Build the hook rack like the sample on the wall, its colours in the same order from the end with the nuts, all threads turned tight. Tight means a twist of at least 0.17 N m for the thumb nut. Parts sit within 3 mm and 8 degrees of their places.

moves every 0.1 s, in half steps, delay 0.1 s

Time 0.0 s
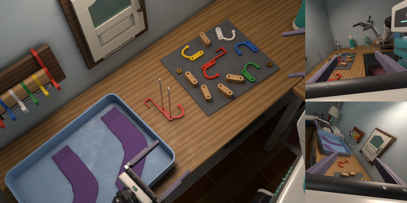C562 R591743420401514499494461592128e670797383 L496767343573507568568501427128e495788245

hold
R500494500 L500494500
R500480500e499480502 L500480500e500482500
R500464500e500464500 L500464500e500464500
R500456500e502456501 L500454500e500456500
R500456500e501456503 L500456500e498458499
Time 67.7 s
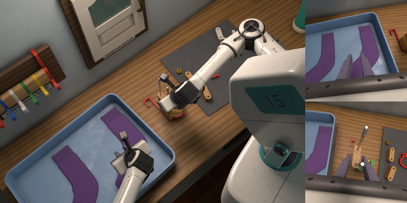C562 R489802413471588537579500562039e565735437 L448798361464582545578500563027e453725260

R534484457
R544480453
R549482462500502500503
R550490499499504498500
R550500542497506497500
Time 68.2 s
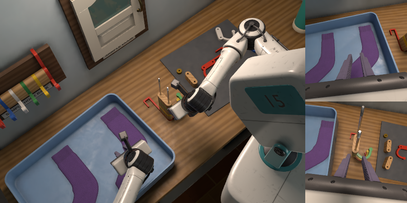C562 R501797404471588538579500561039e567734438 L448798361464582545578500563027e453725260

R553510579496510498500
R557514602496512498500e608492536
R559514610497512497500e617488530
R561514612499510498500e612494516
R561514612499510498500e610496507
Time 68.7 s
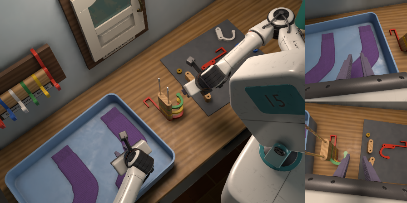C562 R515800428476590537585501553042e589733446 L448798361464582545578500563027e453725260

R561514612496512498500e601490500
R561516612496512498500
R558516612499512498500
R555516614499514498500
R555516614496514498500
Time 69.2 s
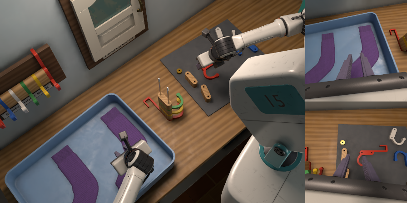C562 R533805462482591537591501542042e619732445 L448798361464582545578500563027e453725260

R550516615496514498500
R548518615497516497500
R546520616497518497500e500500500
R545520615496516498500e486498505
R541520613497516500500
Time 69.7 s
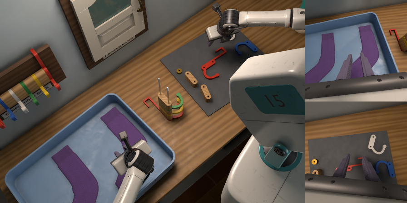C562 R545810492489593535596501529042e623732444 L448798361464582545578500563027e453725260

R538520607499516498500
R530516586499514498500
R519510558499510498500
R508504527
hold
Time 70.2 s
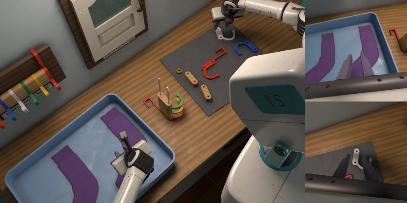C562 R554814515494594533598500518042e615734445 L448798361464582544578500563027e453725260

hold
R500500500
hold
R500512500
R497532500
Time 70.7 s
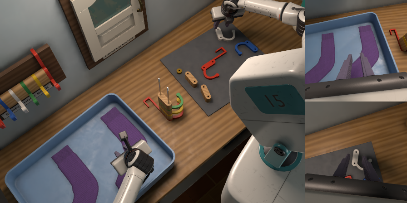C562 R554814515494594533598500518042e614734445 L448798361464582545578500563027e453725260

R497550500502502499500
R498556501
R500550500
R500538500
R500522500
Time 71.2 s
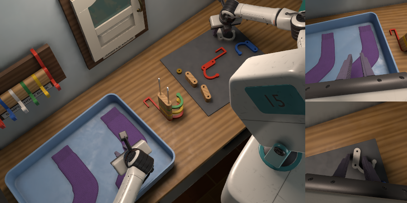C562 R553827515495594534599499517042e611738445 L448798361464582545578500563027e453725260

hold
hold
R500500500500500500460
R500500500500500500460
R500500500500500500460
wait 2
